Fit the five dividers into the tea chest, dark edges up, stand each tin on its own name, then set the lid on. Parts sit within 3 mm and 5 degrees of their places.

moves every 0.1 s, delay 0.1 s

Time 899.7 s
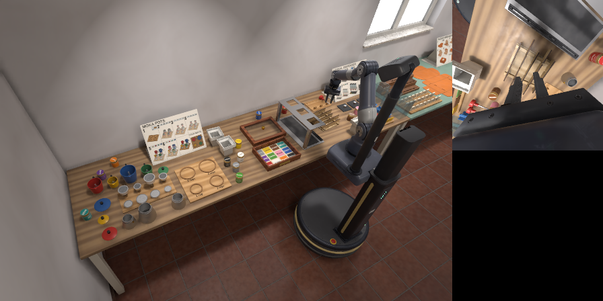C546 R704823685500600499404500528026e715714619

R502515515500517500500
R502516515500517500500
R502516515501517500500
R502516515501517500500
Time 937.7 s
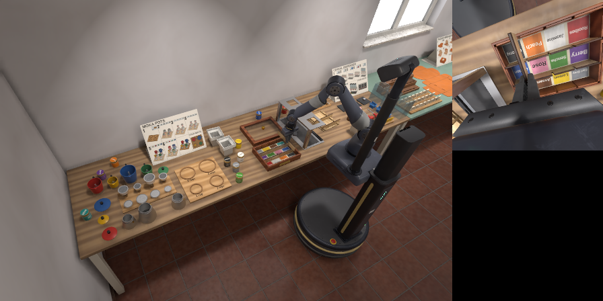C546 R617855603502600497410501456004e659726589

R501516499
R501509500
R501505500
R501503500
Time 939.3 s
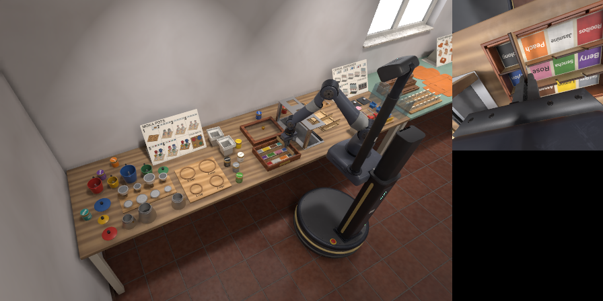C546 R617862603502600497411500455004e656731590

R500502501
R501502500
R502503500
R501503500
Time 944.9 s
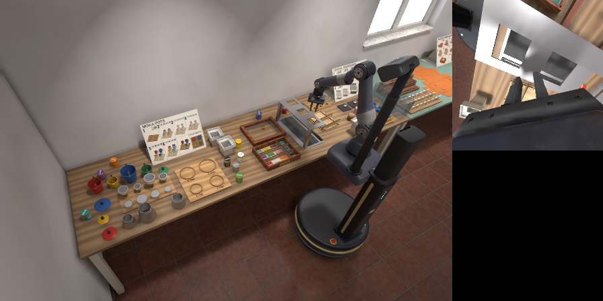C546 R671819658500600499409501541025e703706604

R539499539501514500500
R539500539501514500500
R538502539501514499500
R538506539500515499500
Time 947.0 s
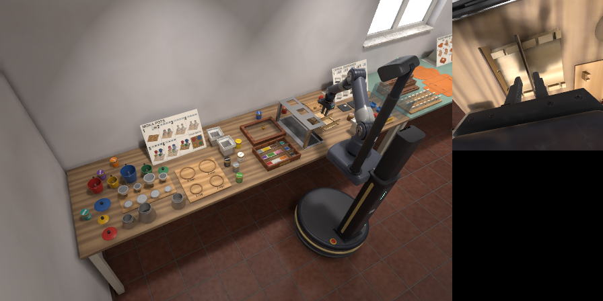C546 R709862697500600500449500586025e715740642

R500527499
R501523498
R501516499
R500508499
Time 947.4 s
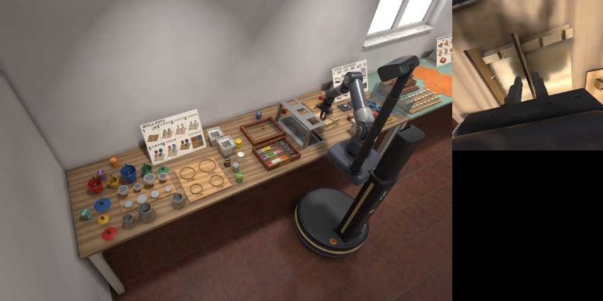C546 R709874696501600499449501586025e714748646

hold
hold
R500499500500500500474
R499499501
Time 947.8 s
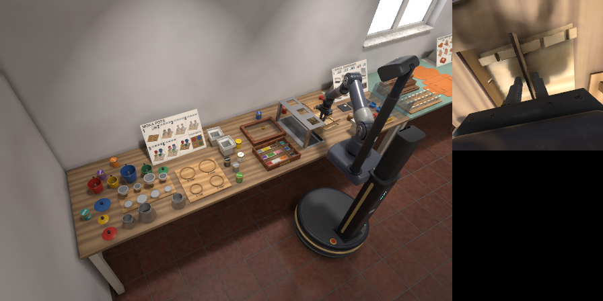C546 R709876696501600499449501586025e714749647

hold
R500498500
R501491500
R501480499
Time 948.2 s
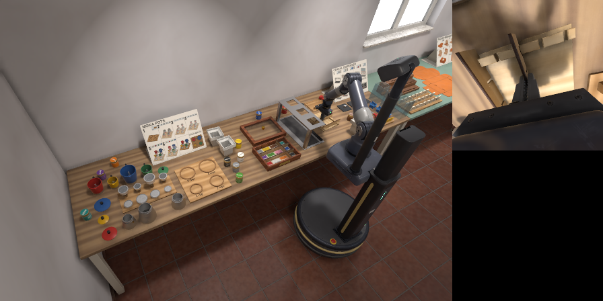C546 R709876697501600499449501586005e714750647

R500466499
R500454499500499500500
R498444498500497500500
R497437496500495500500
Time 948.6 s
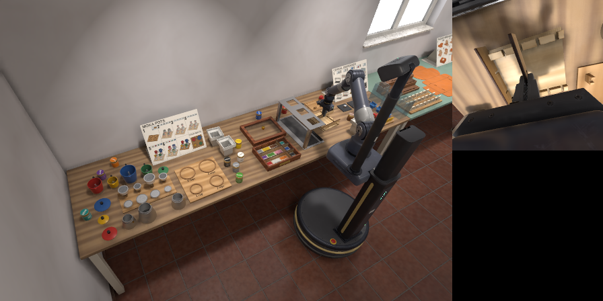C546 R709862697501600499449501586004e715740642

R494437492499492500500
R490438489499489500500
R483439484500487501500
R478445477499485501500
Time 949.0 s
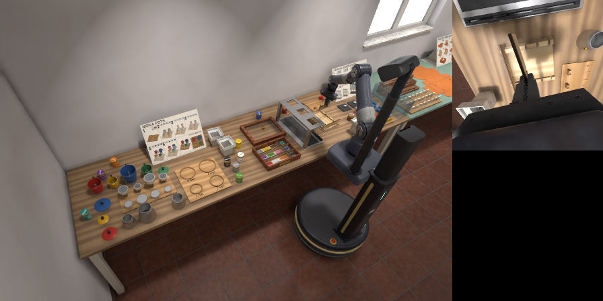C546 R705832694500600499437501578004e714719626

R469456469499485500500
R463471463499485500500
R457484458500485500500
R455495456499485501500
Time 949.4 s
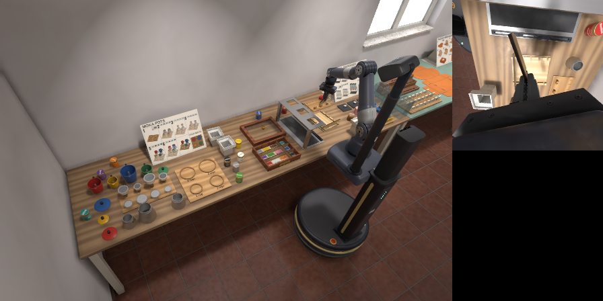C546 R692816682500600499422501563004e710711614

R454499455499485501500
R453500454499485501500
R453500453500485501500
R454500455500485501500
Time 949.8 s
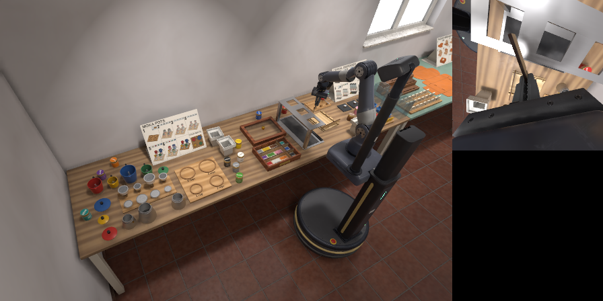C546 R669814660500600498409501541004e702705600

R453499454499484501500
R453500454499484501500
R453500454499485500500
R454500455499485500500
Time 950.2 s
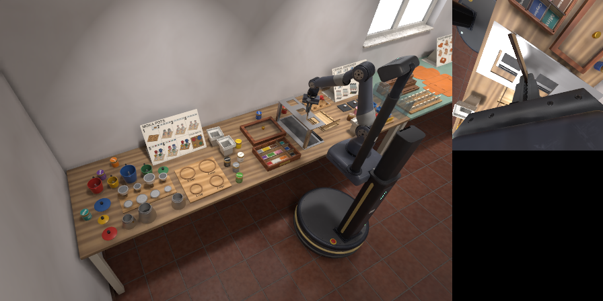C546 R651814642500600498402501521004e696704594

R453500455499485501500
R454500455499485501500
R453500454499484501500
R454503455499485501500
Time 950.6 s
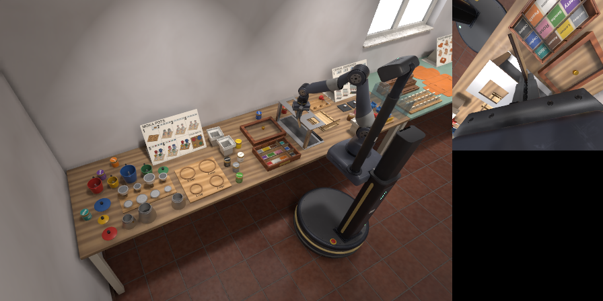C546 R628814620501600498400501495004e684706586

R457513458499485501500
R461526462499485501500
R468540470499486501500
R475551476500486500500
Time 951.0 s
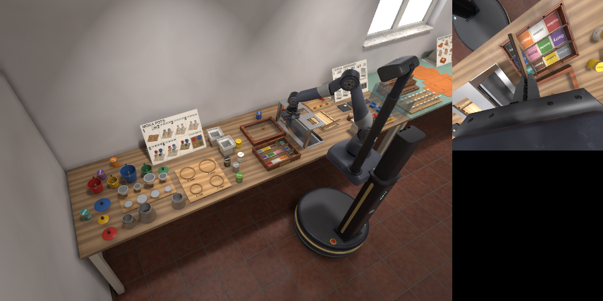C546 R609823603501600497404500472004e670714582

R484556485500488501500
R490558491500491501500
R495552495500494501500
R498543498500497501500
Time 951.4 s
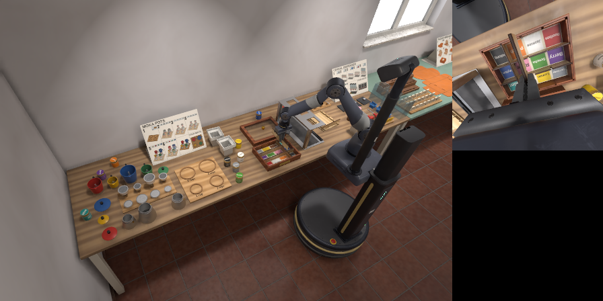C546 R602847596502600497410501457004e655728583

R501532500
R501522500
R501514500
R501508500
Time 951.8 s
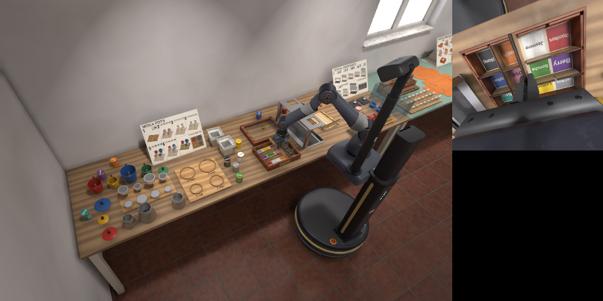C546 R602860596502600497411500455004e650735584

R501504500
R501502500
hold
hold
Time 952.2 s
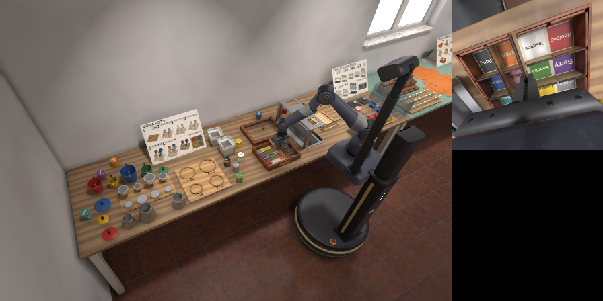C546 R602863596501600497411500455004e650736584

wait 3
R501499500500499499500
R501500500
R501501499500499499500
R502502499
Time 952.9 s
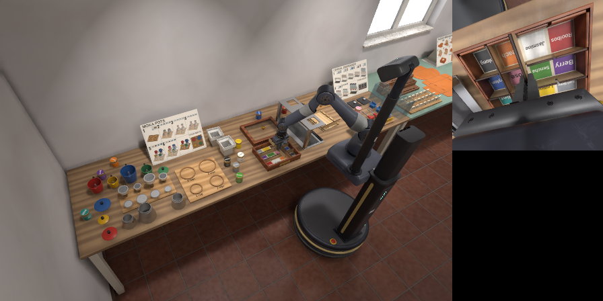C546 R602863596503600497411501455004e650736584

R502503500
R501503500
R501503500
R501503500
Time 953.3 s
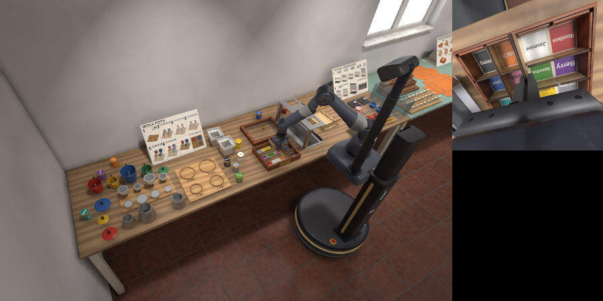C546 R602864596503600497411501454004e649737585

R500503501
R500503501
R500503502
R500504502
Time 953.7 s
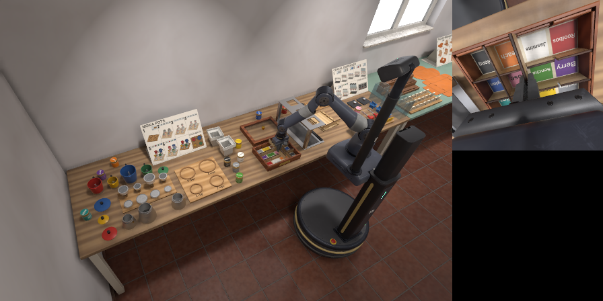C546 R602865596503600498411502454004e648738584

R500505502500500501500
R500506502501500501500
R500506501502500501500
R501506501
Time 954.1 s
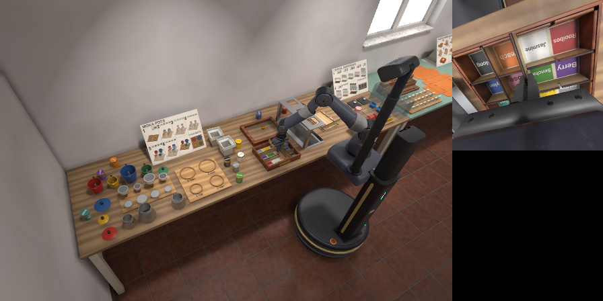C546 R602867596502600499411501454005e648739584

R501506501501500500500
R501506501
R501506502
R501506502
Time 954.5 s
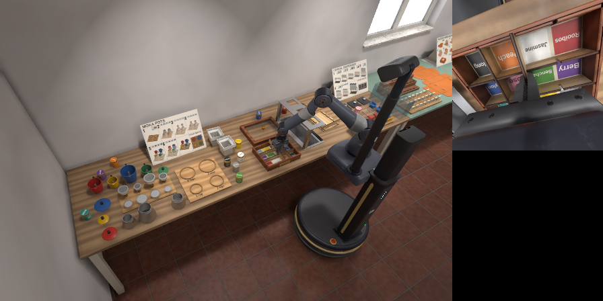C546 R602870595501600501411502454005e647741584

R501506502
R501509502
R500500501500500500500
hold
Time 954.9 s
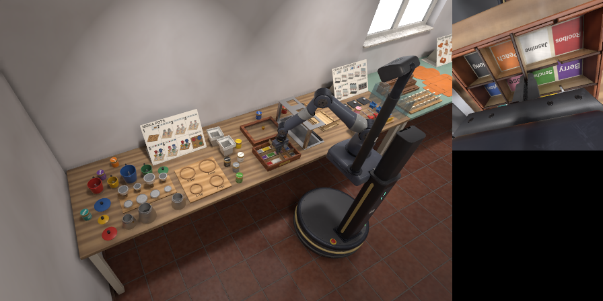C546 R602870595501600501411502455004e646741584

R501500501
hold
hold
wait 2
R501497501
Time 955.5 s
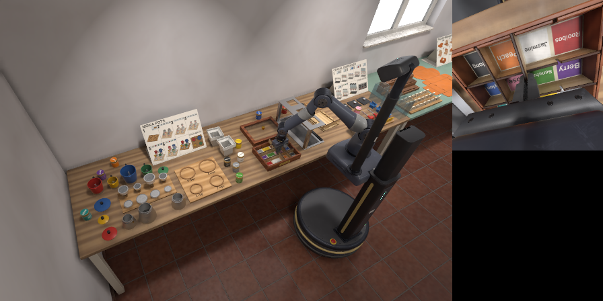C546 R602870596501600501411501454004e647741584

R501493501
R501488500
R501484500
R501483500
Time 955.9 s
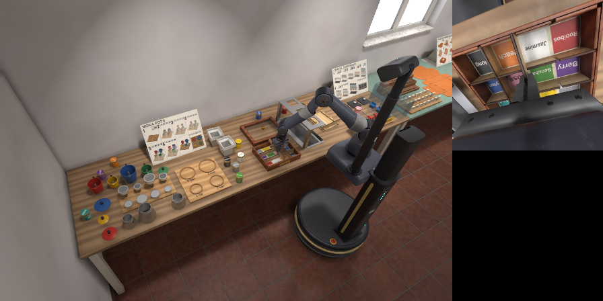C546 R602867596501600501411501455004e648739584

R501482500
R501485500499500500500
R501488500
R501491500
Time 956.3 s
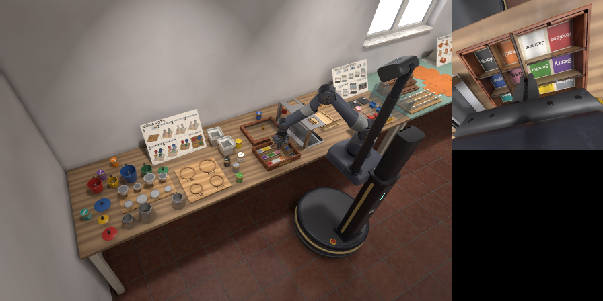C546 R602859596501600500411501454004e651733583

R501494499
R501496500
R501497500
hold
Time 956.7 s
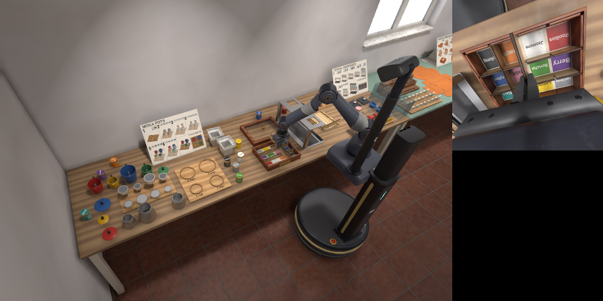C546 R602858596501600500411501454004e652732583

hold
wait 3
R501500500499500499500
R501502500498500499500
R502503500495500498500
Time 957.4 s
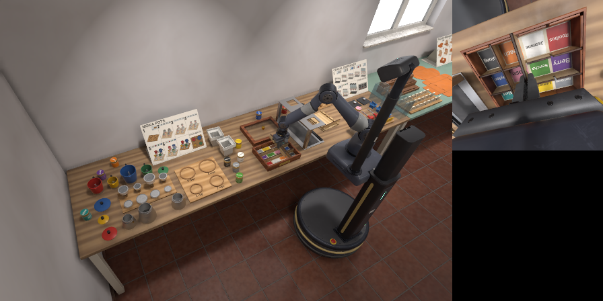C546 R602858596502600499411501454004e652733583

R502504499492500496500
R501504499491500496500
R501504500492500496500
R501503500493500497500
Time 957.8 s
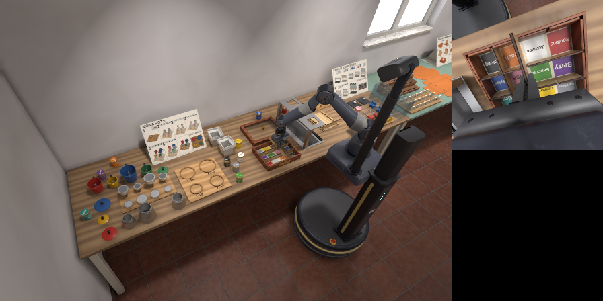C546 R602860596508599486411501454004e650737587

R502502499496501498500
R501502500
R501504500
R501505500
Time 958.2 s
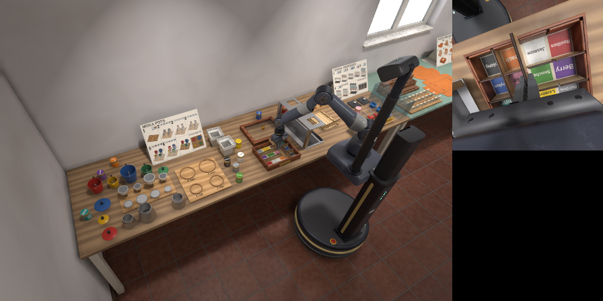C546 R602862596510598482411501455004e649740589

R501503500
R501501500
hold
hold
hold
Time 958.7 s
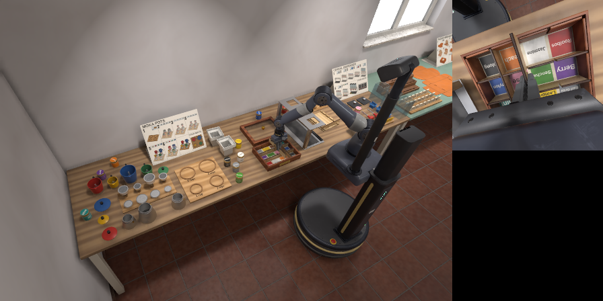C546 R602863596510598483411501455004e648740589

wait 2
R501500499
R501502498499500500500
R501503498
R501504500
R501504500
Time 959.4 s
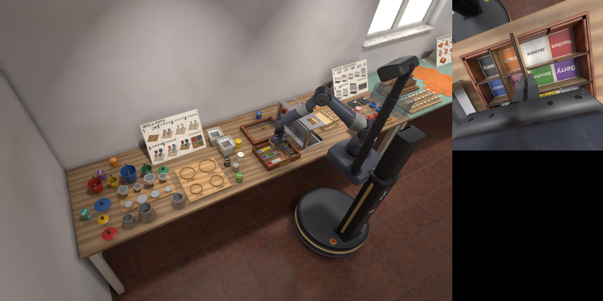C546 R602864595510598482411501455004e648741589

R501503501
R501502501
R501502501
R501502501
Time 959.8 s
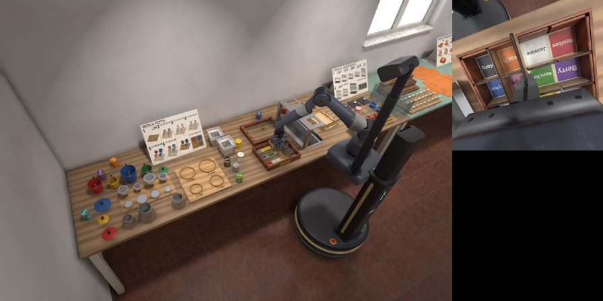C546 R602866595510598482411501455004e647742589

R501502500501500501500
R501503500
R501504500502500501500
R501505499
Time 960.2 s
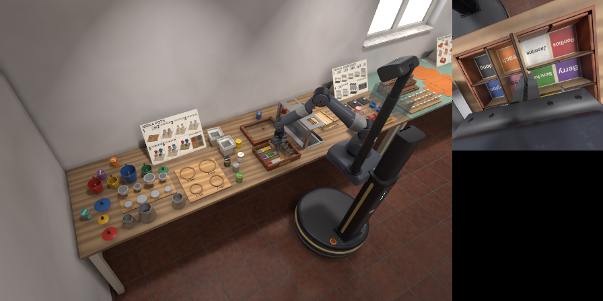C546 R602867595509598483411500455004e647743589

R501505499501500501500
R501505499501500501500
R502505499
R501505500
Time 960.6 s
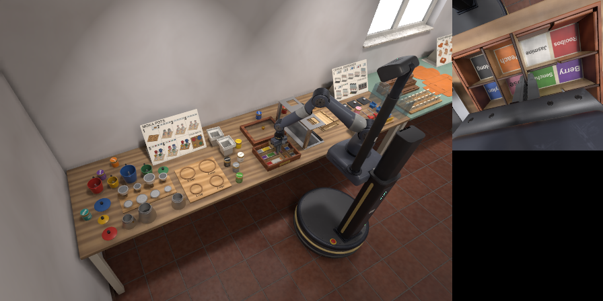C546 R602870595508599485411500455004e646744589

R501505500
R501504500
R501504500
R501505500
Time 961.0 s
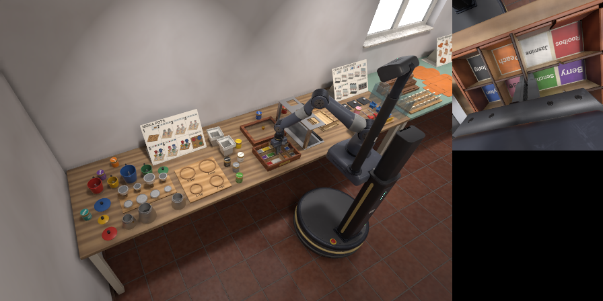C546 R602873595508599485411500455004e645746589

R501505500
R501505500
R501505500
R501504500
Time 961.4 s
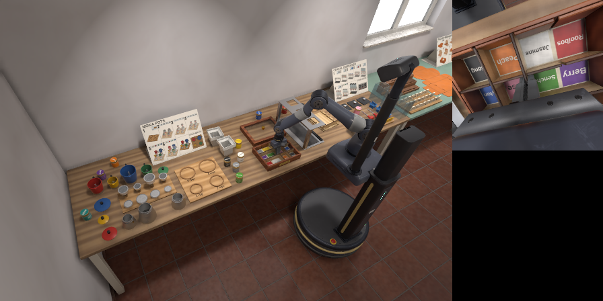C546 R602875595508599485411500455004e644748589

hold
hold
R501500499499500499521
hold
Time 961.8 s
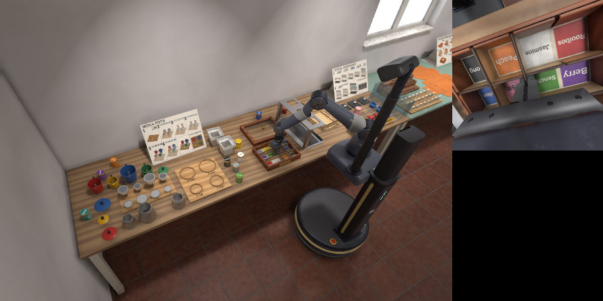C546 R602876595508599485411501455009e644748589

R501500500500500500500
hold
hold
R501496500
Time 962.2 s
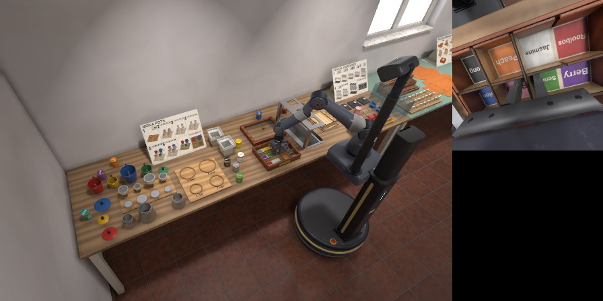C546 R602876595508599485411501455025e644749589

R501492500
R501482500
R501470500
R507460499500501500500
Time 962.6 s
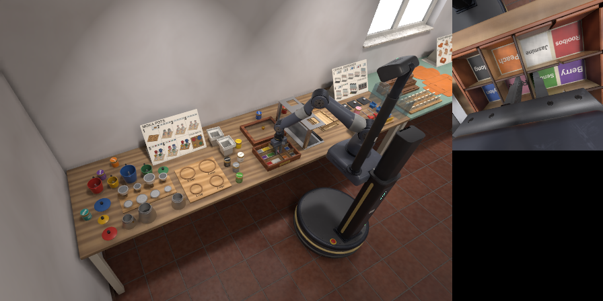C546 R602868595508599485411500455025e647743589

R515453499500503500500
R526455499500506500500
R537465499501509500500
R546474498501512500500
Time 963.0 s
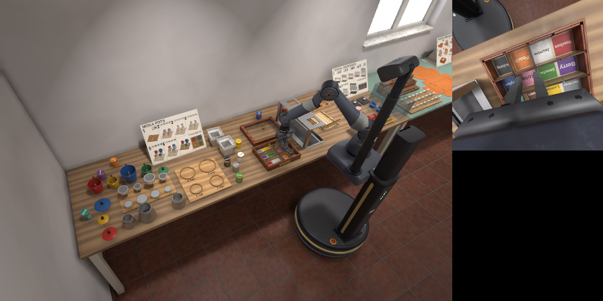C546 R613850595506599485407500463025e659725586

R551484498501513500500
R554491499501514500500
R554495499502514500500
R555496501502514500500
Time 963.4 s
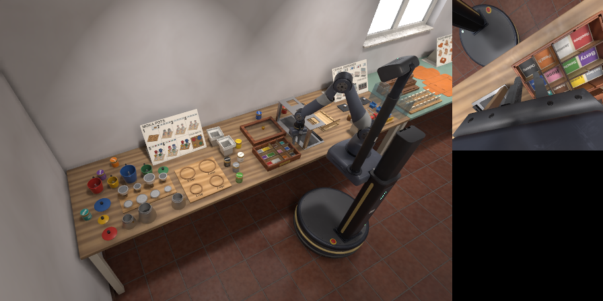C546 R635845594503599487401500483025e672713586

R555497503502514500500
R553497506501514500500
R554497509501514500500
R554497513502514500500
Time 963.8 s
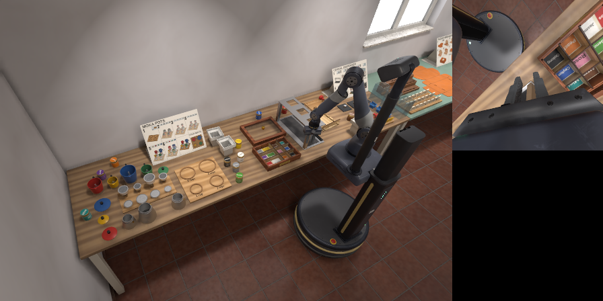C546 R659844596499599488400500505025e685706588

R552496516502514499500
R550496520502515499500
R549497524502515499500
R546497529502514499500
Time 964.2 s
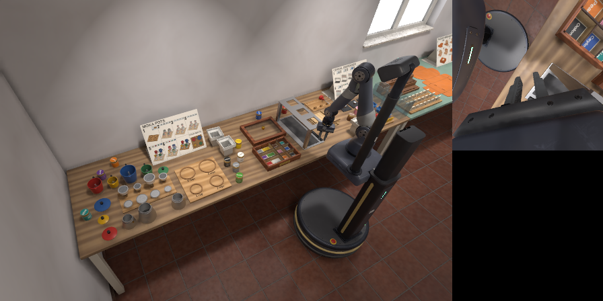C546 R679842603497600491403500525025e695703591

R543497535502514499500
R539497539502514498500
R535497544502514498500
R529497547502514498500
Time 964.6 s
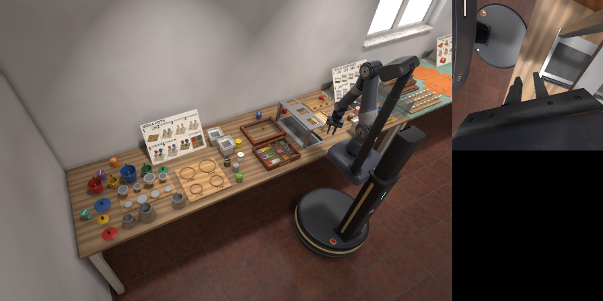C546 R697841618496600494411500546025e708702597

R525497551502514498500
R521497553502514498500
R518497553502514498500
R517498553501514498500
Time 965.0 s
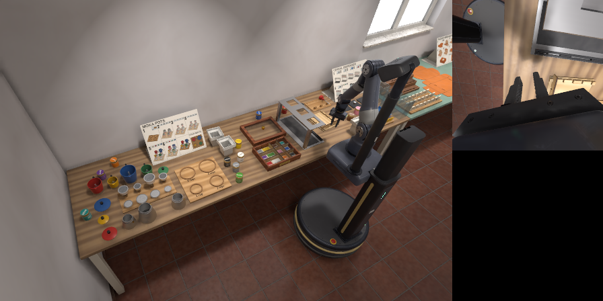C546 R708840642497600497425500566025e716706607

R517498554501514499500
R516502552502514499500
R516508552502514498500
R515519547501511498500
